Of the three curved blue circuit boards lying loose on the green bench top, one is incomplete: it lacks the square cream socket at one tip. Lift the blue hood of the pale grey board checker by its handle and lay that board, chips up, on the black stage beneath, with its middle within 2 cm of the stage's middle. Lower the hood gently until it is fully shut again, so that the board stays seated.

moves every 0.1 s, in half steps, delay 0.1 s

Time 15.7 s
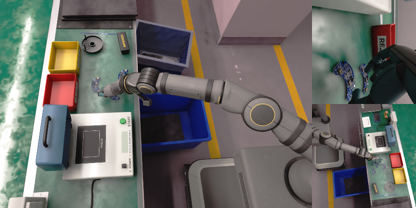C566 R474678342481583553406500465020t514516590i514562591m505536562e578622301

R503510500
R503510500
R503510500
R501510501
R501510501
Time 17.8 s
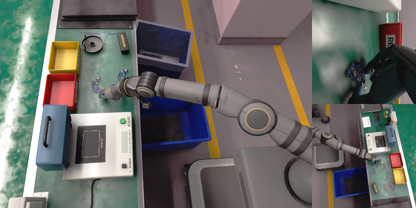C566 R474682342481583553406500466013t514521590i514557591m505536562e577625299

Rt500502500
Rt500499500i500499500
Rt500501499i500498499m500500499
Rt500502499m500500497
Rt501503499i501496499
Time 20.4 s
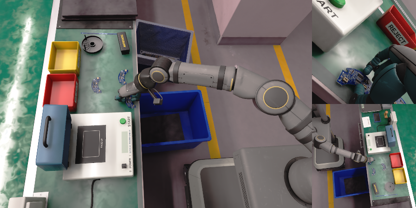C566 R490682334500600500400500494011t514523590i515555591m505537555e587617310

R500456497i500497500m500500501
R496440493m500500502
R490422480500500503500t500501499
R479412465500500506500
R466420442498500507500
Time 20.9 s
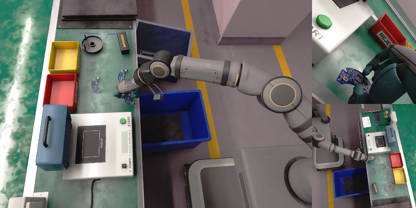C566 R488670332499600500400499494011t514522591i514555592m505537556e588609309

R452438423498498507500
R442460406500498508500
R437476401500500508500
R437488398500500508500
R437498398498500510500
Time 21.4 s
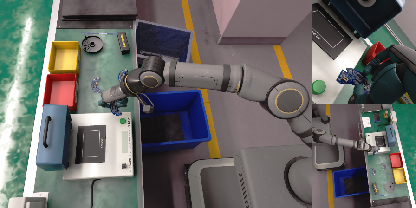C566 R476659313494600499400494493011t514522590i514555592m505537556e581605300

R439508399498500510500
R442518406500500508500
R456530424501500507500
R469540447
R484540474
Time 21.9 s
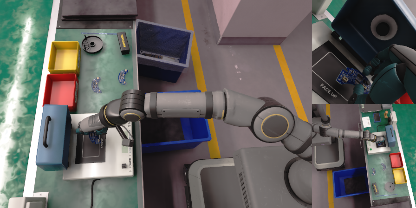C566 R464663293488599499401488493011t514522590i514555592m505537556e572610289

R494536487500500503500
R500524497
R501516501
R503508503
hold
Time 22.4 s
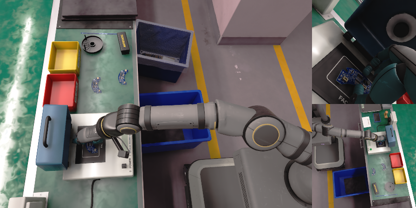C566 R462669290486599499401486493011t514522590i514555592m505537556e571613288

hold
hold
Ri501498499
R501498501i500499500
R501492501t500499500i500501500
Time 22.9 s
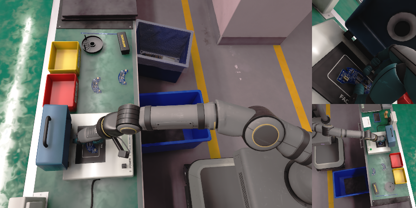C566 R462670290486599499401486493011t514523590i515555592m505537556e571613288

R503486500t500498500i500502500
R508470500t500496501i500503500
R514456501t499494501i499507500m500500502
R524442503t499496500i499506499m500500504
R530438503i499504499m500500504e528446528
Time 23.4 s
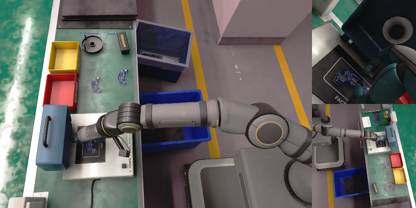C566 R463664290486599499401486493018t514518591i514560593m505537557e573607290

R531446504t500499500m500500504
R527458503
R517476501
R508488500
hold
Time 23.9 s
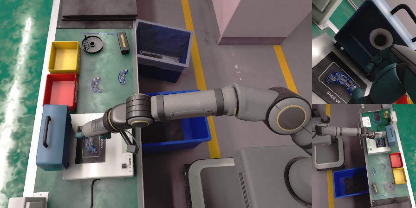C566 R468655291486599499401486493021t514516590i514563592m505537562e578599294

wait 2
Rt500498503i500503504m500500504
Rt500492510i500511511m499503519
Rt502481514i501521513m498522537
Rt500476510i503522508m498543538
Rt500481504i505514502m499545525
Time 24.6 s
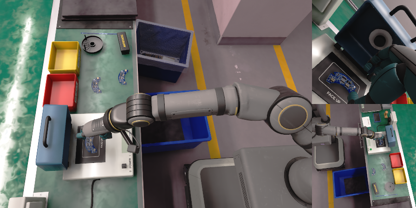C566 R468655291486599499401486493045t515505603i513579604m504545589e578599294

Rt498490499i504506499
Rt499496499m500519501
hold
hold
hold
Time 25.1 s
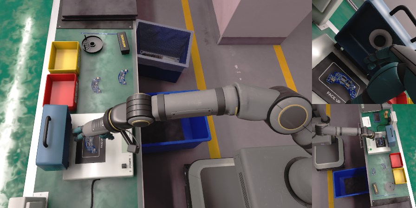C566 R468655291486599499401486493081t513490603i518589604m503589606e578599294

R506484500503502503500t500502501i500493502m500497500
R510466499505504506500t500508501i500487501m500491499
R516444499511506512500t500511501i500485501m500488499
R518430500513508515500t500512501i500489500m500489500
R520418498516510518500i500496499m500489500
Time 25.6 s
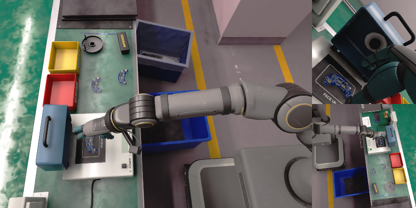C566 R470649290482598504402482495069t513496604i518575605m503580605e582590293

R521414497516510518500t500506499i500496500m500495500
R521412497517510519500t499503498m500495500
R519412497519510518500t499496499i500497500m500499500
R512412492522512521500t500502500i500495500m500495500
R501416489524514524500t500501500i500499500m501500500
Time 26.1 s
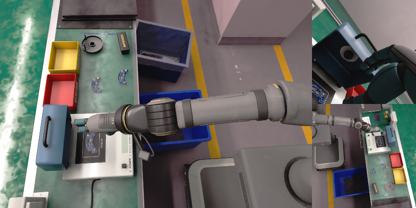C566 R473629290469593519405468499055t513503605i518570605m503572605e590574281

R481430485524516527500t500506500i500498500m500499500
R461446481525516528500t500501500i500503500e477502415
R442474477524516527500t500501500i500501500m500499500
R428496474521514524500t500501500i500502500m500499500
R424512472519512521500m500500501
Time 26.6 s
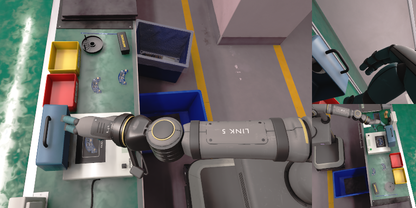C566 R466618287456580540413451502051t513507605i518570605m504570605e585575264

R428518477517510519500m500501500
R441518483515508516500
R457514488511506512500
R475506493
R490502498
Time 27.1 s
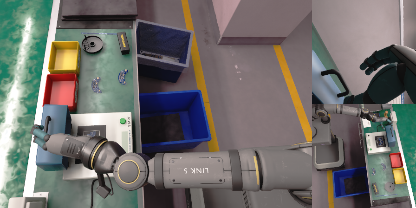C566 R451621282450569551420441502051t513508605i518570605m504571605e574588260

hold
Rm500499500
hold
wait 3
R504500504
hold
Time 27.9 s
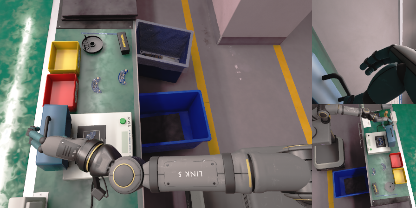C566 R451621282449569552420440501050t513508605i518570605m504570605e574589260

R503498503
hold
R501498501
hold
R500502506t500505500i500495500m500495500
R497506508
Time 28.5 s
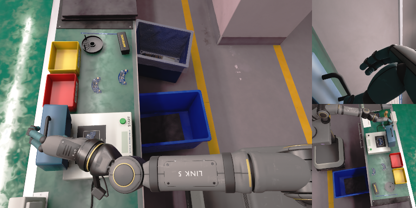C566 R450621282449569552420440501049t513508605i518569605m504570605e574589260

R491514514i500495500m500495500
R485522519t500504500i500495500m500495500
R480526523t500504500i500495500m500495500
R479528524t500504500i500495500m500495500
R482524522t500504500i500495500m500495500
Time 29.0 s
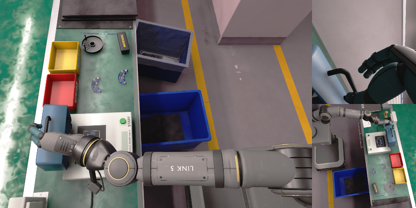C566 R447626286450569552420440501034t513515605i518561605m504562605e570596262

R485520519t500504500i500495500m500495500
R489516515t500505500i500495500m500495500
R494512511t500505500i500495500m500495500
R497506508t500505500i500495500m500495500
Rt500505500i500495500m500495500
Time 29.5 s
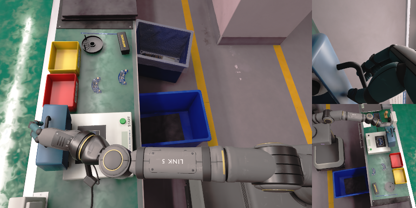C566 R444630289449569552420440501021t513521605i518554605m504554605e568603264

Rt500505500i500495500m500495500
Rt500505500i500495500m500495500
R507498499t500505500i500495500m500495500
R517498501500502503500t500505500i500495500m500499500
R534500502501504504500t500505500i500494500m500500499
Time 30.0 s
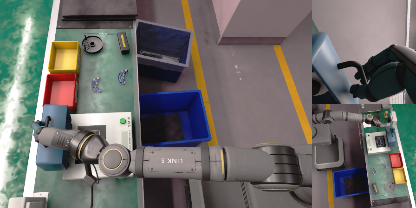C566 R444630289449569552420440502008t513528605i518547606m504550606e568602263

R555502504503506506500t500505500i500495500
R577510508504508507500t500505500
R596522511502510509500t500506500i500499499
R606538510504512510500t500502499i500496499m500499500
R609552510504512510500t500505498i499494498m500498499
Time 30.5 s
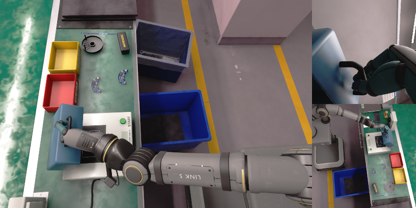C566 R461633290449564557424435505001t513534605i518544606m504550605e577585258

R602568508505512512500t501510496i499491497m500496499
R593580508505512512500t501513494i499490496m500496498
R578584505504512510500
R561580504504512507500t501513495m500496499
R547568504504510507500i498491496
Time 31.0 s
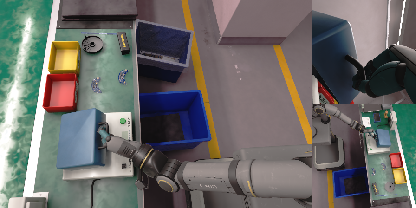C566 R479650292449558563430429508000t513535604i519541605m504549605e577584256

R532554503503508506500m500495498
R521540502501506504500
R515528502501506501500m500494497
R513518502
R510512502
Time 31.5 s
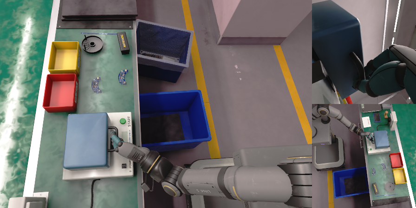C566 R484659292450555567433426510000t514535604i518542605m503550606e574589255

R508508503
R507506502
R506502503500502500500
R506502503
R506502503
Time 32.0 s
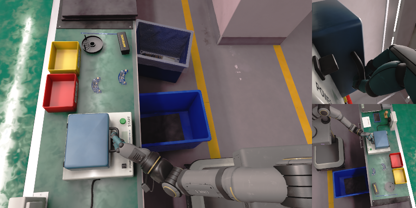C566 R484661292450554567433426510000t514535604i518542605m503550606e573590255

R506504503t500511496m501492497
R506504503
R506506503
hold
R507508502t501512495i499489495m500491495
Ri499489496m500491496
